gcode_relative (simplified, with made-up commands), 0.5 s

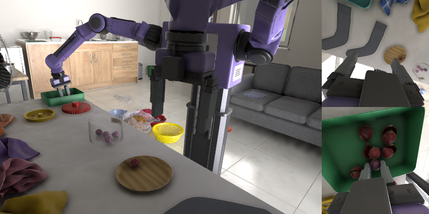R 279 -731 815, -18 4 -98, -96 19 19, 29. L 625 240 1074, 0 0 -100, 0 -100 0, 94. Base. Camera 963 430 1234, -77 -54 -35, -58 81 5

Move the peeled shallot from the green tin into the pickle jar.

T1 G91 G1 X51.2 Y65.6 Z57.6 A1.1 B-3.5 C13.5 S27.5
